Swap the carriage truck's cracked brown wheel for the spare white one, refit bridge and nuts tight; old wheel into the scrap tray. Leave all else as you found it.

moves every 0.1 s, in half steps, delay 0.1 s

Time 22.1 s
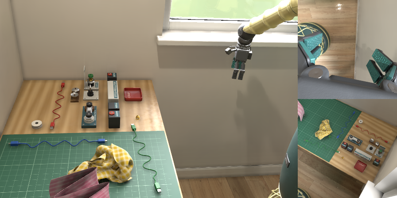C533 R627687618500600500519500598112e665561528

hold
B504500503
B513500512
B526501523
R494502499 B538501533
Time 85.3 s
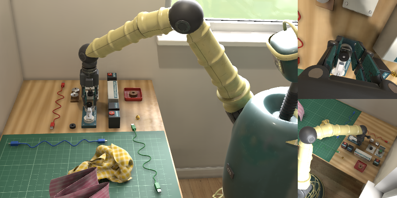C533 R445703561500600499599501511032e536583512

R504500415
R517498432
R526498481
R517500548
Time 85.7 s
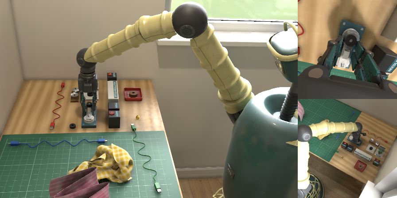C533 R447703549500600501599500511032e538583505

R500500584
R485500566
R478500518
R486498455
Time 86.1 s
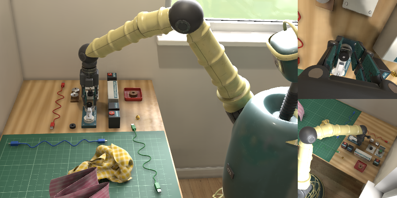C533 R445703561500600499599500511032e536583512

R502498415e512504437
R501498431
hold
hold
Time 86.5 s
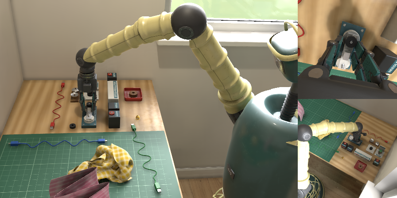C533 R446703549500600501599499511033e537584504

hold
R511498496
R524498505
R517498548
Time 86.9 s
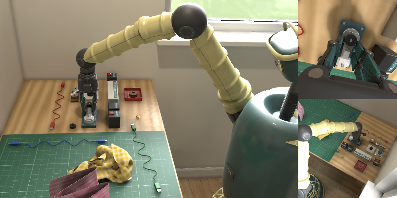C533 R446703549501600500599499511032e538584503

R500498586
R486500573
R479502526
R486500459
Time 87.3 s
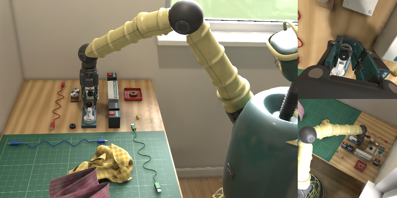C533 R445703561500600500599500512032e536583511

R504498415
R518496426
R528498473
R520502524
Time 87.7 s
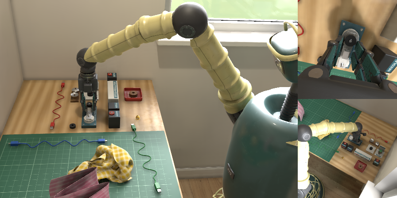C533 R447703549500600501599500512032e538583504

R505502546498500500500
R497500538500492498500
R492500519500484498500
R495498505500476498500
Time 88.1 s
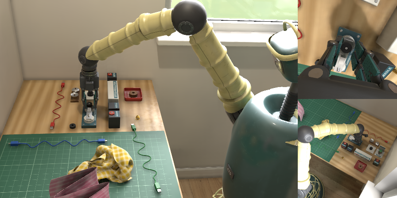C533 R447703555500600500599500517032e538582509

R496500499500472500500
R498498498500482500500
R501498496500494500500
hold
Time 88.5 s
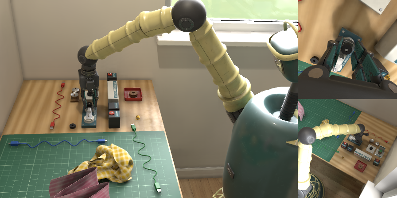C533 R446703555500600500595500532032e538582513

hold
R500500500500500500478
hold
hold
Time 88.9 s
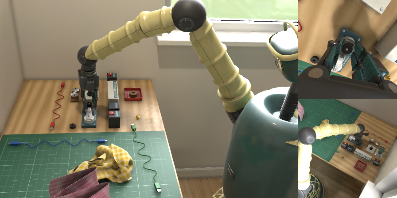C533 R446703555500600500595500532026e538582513

hold
R502498500500502500500
R502498500500512500500
R502498500500524500500
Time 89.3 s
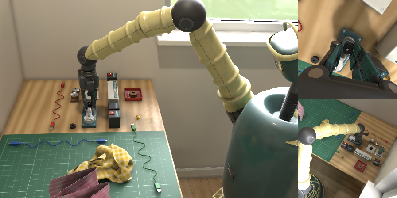C533 R446703555500600500595500532023e538581513

R500498500500500500500 B500500500
hold
hold
hold
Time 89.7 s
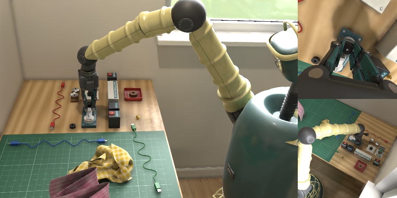C533 R446703555500600500595500530023e538582513

hold
R500498498500500500513
hold
hold
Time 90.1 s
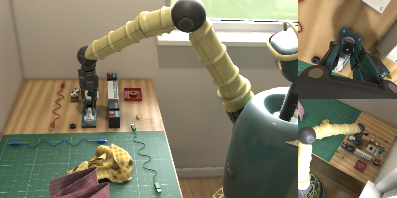C533 R446703555500600500595500530034e538582513

R502500500
hold
R500488500
R500472498
R493464484500504500500
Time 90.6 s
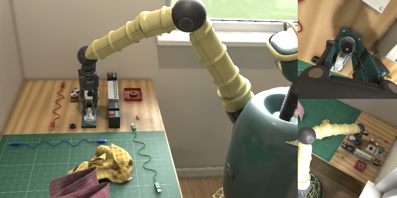C533 R446702555500600500595500530036e539581513

R483466462500508500500
R473478440500510500500
R465488426500512500503
R462498419500512500500
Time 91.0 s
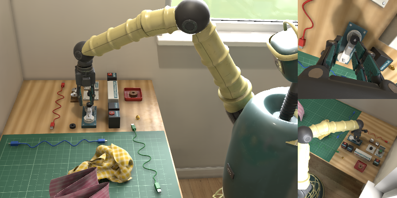C533 R443695547500600500597500525036e540581507

R461506419500512500503
R467520427500512500500
R474534442500512500500
R484540464500508502500
